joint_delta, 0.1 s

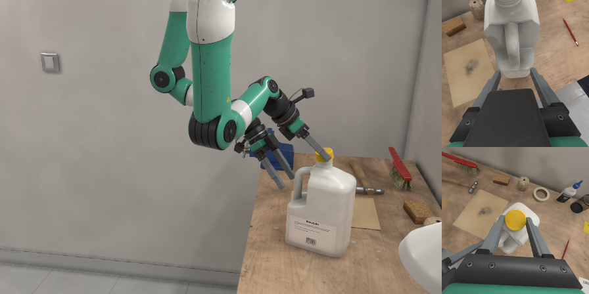R joints -52 -6 112 147 76 49, 313 -6 282, 70 3 -71, 5 -100 0, 46. L joints -24 -26 105 12 -40 -19, 235 58 176, 52 -38 -77, -59 -81 0, 66. Torso joints 613. Base. Camera -89 -1158 738, 10 93 -35, 99 -11 1

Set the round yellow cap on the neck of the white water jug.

R547538499578559432490 L471550458465499554500 B500500500
